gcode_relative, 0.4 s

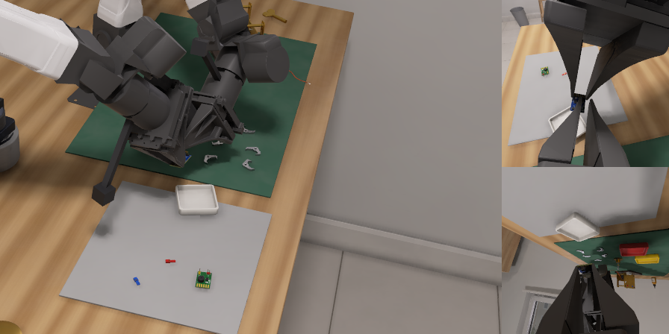R 308 15 89, 27 66 -70, -96 15 -24, 19. L 302 45 101, -3 -86 -51, -97 16 -20, 11. Camera 657 -902 813, -20 78 -59, 94 33 12

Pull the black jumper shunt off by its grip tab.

T1 G91 G1 X0.0 Y0.0 Z0.0 A0.0 B0.0 C0.0 S8.8
T2 G91 G1 X0.6 Y-0.3 Z0.6 A-0.2 B-0.1 C0.1 S0.0
